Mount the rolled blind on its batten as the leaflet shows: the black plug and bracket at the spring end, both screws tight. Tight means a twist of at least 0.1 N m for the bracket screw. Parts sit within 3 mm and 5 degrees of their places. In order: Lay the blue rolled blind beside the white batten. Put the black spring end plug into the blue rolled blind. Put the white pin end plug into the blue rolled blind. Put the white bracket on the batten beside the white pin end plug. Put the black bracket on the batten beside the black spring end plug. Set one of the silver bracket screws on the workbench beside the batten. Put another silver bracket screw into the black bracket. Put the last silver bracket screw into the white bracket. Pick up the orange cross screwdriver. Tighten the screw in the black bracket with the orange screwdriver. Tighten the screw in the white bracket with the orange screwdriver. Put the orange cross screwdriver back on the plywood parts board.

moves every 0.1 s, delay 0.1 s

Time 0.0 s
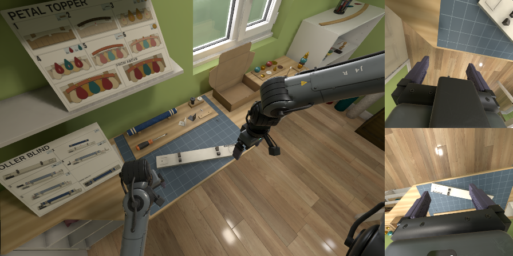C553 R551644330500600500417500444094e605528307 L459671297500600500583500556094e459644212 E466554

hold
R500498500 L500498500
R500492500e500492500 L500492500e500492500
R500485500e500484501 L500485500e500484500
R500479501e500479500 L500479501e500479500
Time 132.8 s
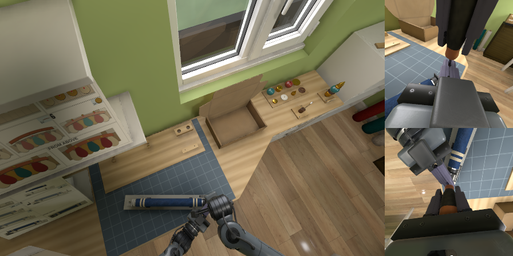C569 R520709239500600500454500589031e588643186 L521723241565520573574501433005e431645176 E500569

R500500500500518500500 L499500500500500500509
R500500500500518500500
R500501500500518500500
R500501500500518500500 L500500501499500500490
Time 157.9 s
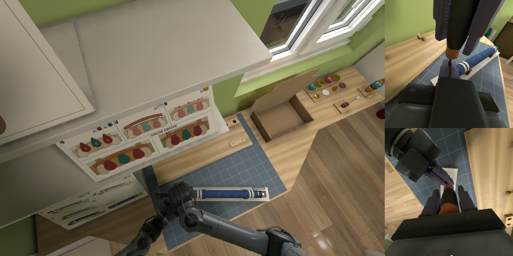C569 R491708249501600500466500594044e567651209 L492723250566521572573500432006e410641178 E500569

R500500500500447500500
R500500500499446500500
R500500500499446500500
R500500500500447501500
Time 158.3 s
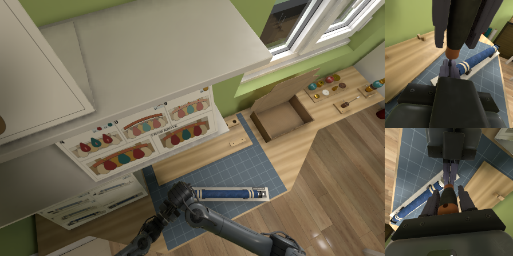C569 R491708249501600500407501538044e569651205 L492723250566521572573501432006e410641178 E500569

R500500500500446501500
R500500500500446500500
R499500500500446500500
R500500500500447500500
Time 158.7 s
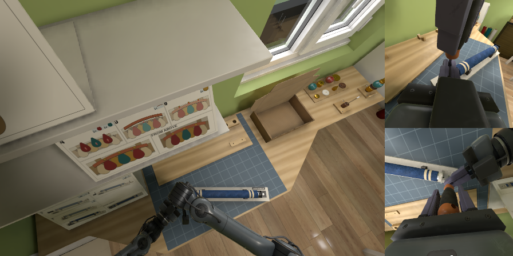C569 R491708249500600501410500457044e569651202 L492723250566521572573501432006e410641178 E500569

R500500500500447500500
R500500500500446499500
R500500500500446499500
R500499500499446500500
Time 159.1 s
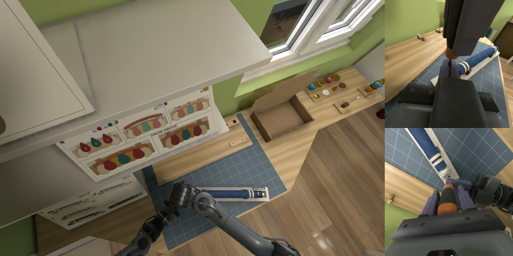C569 R491708249500600501472501404044e567651200 L492723250566521572573500432006e410641178 E500569

R500499500499446500500
R500500500500446500500
R500500500500446500500e486500500
R500500500500446500500
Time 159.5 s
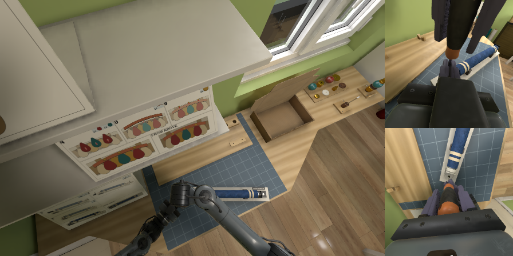C569 R491708249500600500552500415044e563651199 L492723250566521572573501432006e410641178 E500569

R499500500500446500500
R500500500500446499500
R500500501500447500500
R500500501500450500500e492500499
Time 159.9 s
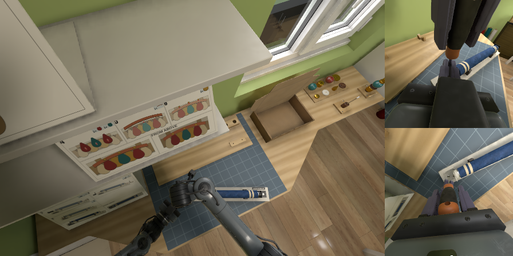C569 R491708249500600500600500492044e555651200 L492723250566521572573500432006e410641178 E500569

R500500500500469500500
hold
R500500500500499500500
R500500500500500500483
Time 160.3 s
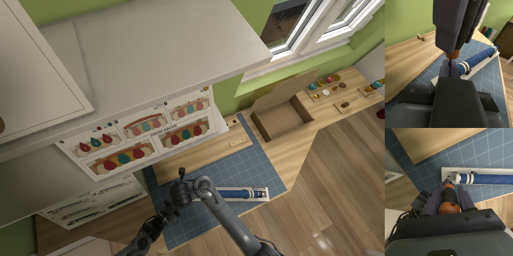C569 R491708249500600500598500520044e554651199 L492723250566521572573500432006e410641177 E500569

hold
hold
hold
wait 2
R500500500500504500500
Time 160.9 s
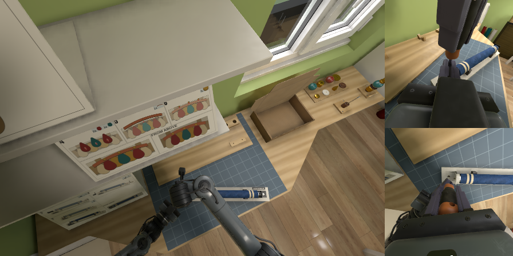C569 R491708249500600500598500520034e554651199 L492723250566521572573500432006e410641177 E500569

R500500500500524500492
R500501500500544500500
R500501500500552500500
R500501501500554500500
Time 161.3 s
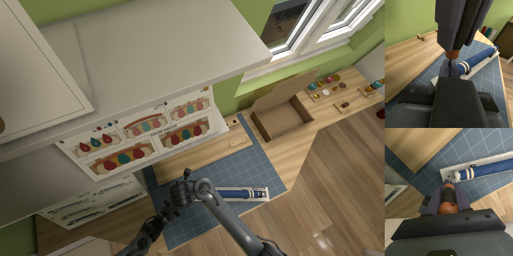C569 R491708249500600501599500485033e557651199 L492723250566521572573500432006e410641178 E500569

R500501501500554500500
R500502500500554500500
R501502500500554500500
R501502500500555500500
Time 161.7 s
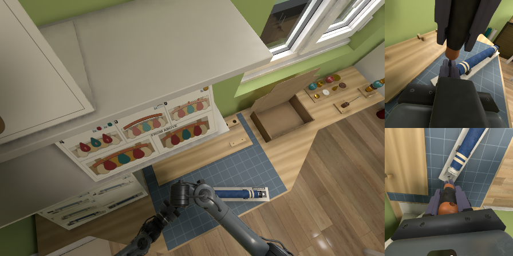C569 R491708249500600500546500411033e563651199 L492723250566521572573500432006e410641178 E500569

R501502500500555500500
R501502500500554500500
R501502500500554500500 L500501500
R501502500500554500500
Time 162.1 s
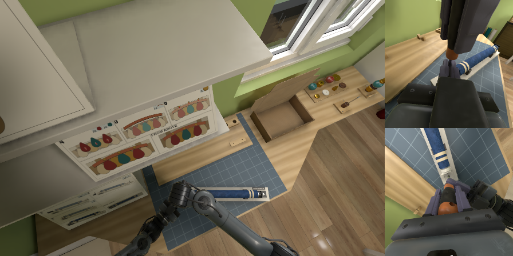C569 R491708249500600500475500403033e566651199 L492723250566521572573501432006e410641178 E500569

R501502500500554500500
R500502500500554499500
R500502500500554499500
R501502500500555500500
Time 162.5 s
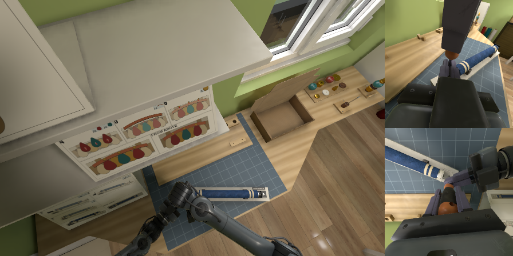C569 R490708249500600500407500464033e568651203 L492723250566521572573500432006e410641178 E500569

R501502500500554500500
R501502500500554500500
R501502500500555500500
R500502500500554499500
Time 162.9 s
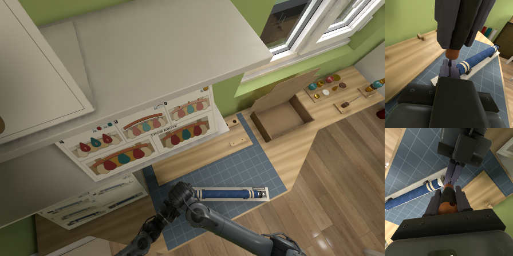C569 R491708249499600500411499545033e568651205 L492723250566521572573500432006e410641178 E500569

R500502500500554499500
R501502500500554500500
R501502500500555500500
R500502500500555500500
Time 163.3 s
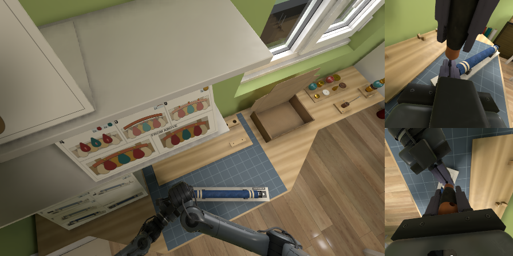C569 R491708249500600500463500593033e567651209 L492723250566521572573500432006e410641178 E500569

R500502500500554500500 L500500500501500500500
R500502500500554500500
R500502501500554500500e492499506
R500502501500551500511e495499502
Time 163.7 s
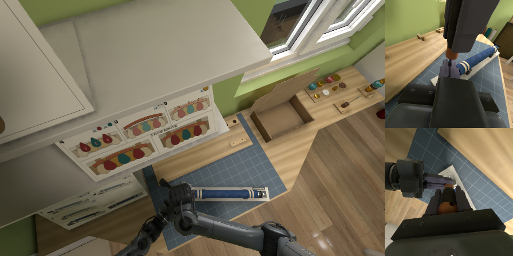C569 R491708249500600501545500589033e564651214 L492723250566520572573500432006e410641178 E500569

R500502500500534500500
R500502500500514500500
hold
hold
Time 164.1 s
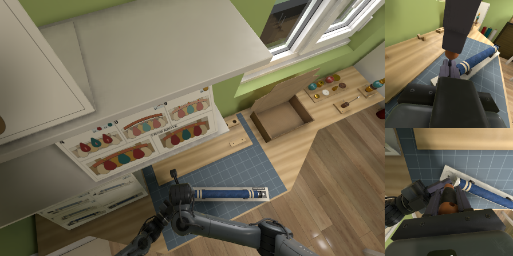C569 R491708249500600500584500555044e562651214 L492723250566520572573501432006e411641178 E500569

hold
hold
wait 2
R500500500500477500500
R500500500500454500500
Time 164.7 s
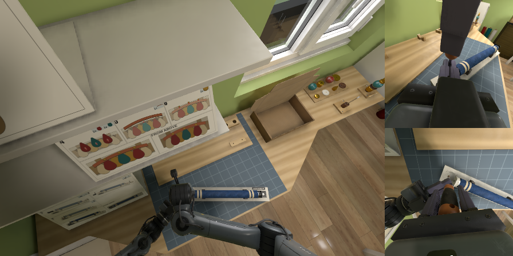C569 R491709249500600500583500555044e562651214 L492723250566520572573501432006e411641178 E500569

R501500500500446500500
R500500500500446500500
R500500500500446500500
R500499500500446500500
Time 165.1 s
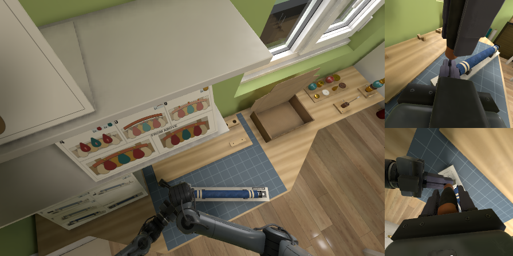C569 R491709249500600500511500599044e566651209 L492723250566520572573501432006e411641178 E500569

R500500500500446500500
R500500500500446500500
R500500500500446501500
R500500501499447501500
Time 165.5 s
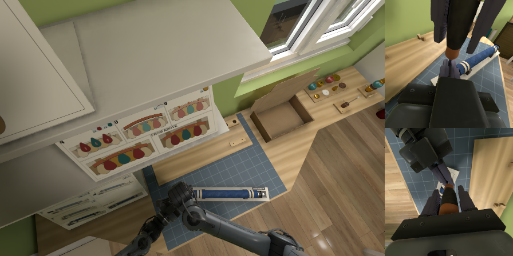C569 R491708249500600501433500575044e569651205 L492723250566520572573501432006e411641178 E500569

R500500500499446500500
R499499500500446500500
R500500500500446500500
R500500500500447500500
